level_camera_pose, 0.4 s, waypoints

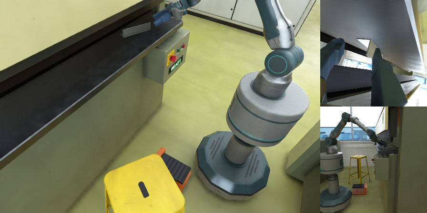R 8 561 1232, -81 58 -13, 16 -1 -99, 62. Camera 1509, 4 72 69, 100 -6 0
R502640558419558487516499401062

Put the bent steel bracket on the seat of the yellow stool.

R487644550
